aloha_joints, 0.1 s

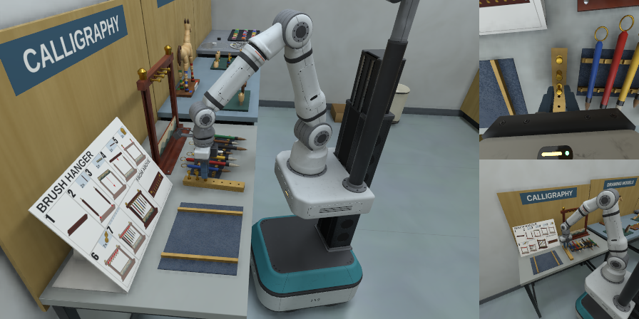R joints -14 16 119 0 45 27, 481 104 57, 0 0 -100, -22 -98 0, 20. Torso joints 328. Base. Camera 507 957 687, -14 -82 -56, -99 16 2
[-0.243, 0.272, 2.079, -0.002, 0.789, 0.466, 0.18, 0.328, 0.000, 0.000, 0.000]

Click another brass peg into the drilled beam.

[-0.243, 0.272, 2.079, -0.002, 0.789, 0.466, 0.00, 0.328, 0.000, 0.000, 0.000]
